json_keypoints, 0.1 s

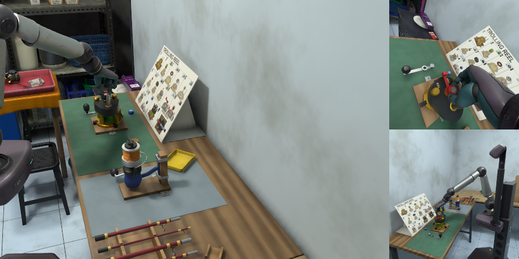R 365 435 142, 0 0 -100, 58 82 0, 11, tips 13 29 124, 16 64 126, 6 45 62, -10 43 56, -22 42 51. Base. Camera 639 -1053 794, 5 88 -48, 100 -5 3
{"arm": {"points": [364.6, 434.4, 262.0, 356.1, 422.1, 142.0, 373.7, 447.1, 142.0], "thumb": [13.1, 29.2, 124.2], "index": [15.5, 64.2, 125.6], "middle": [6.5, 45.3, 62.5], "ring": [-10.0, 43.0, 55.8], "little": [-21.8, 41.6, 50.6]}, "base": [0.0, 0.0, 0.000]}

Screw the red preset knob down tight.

{"arm": {"points": [364.6, 434.1, 262.9, 359.2, 426.0, 142.9, 370.7, 442.3, 143.0], "thumb": [15.3, 34.7, 122.7], "index": [16.3, 58.7, 124.1], "ring": [-10.1, 43.3, 55.6], "little": [-21.4, 41.6, 50.5]}, "base": [0.0, 0.1, 0.000]}
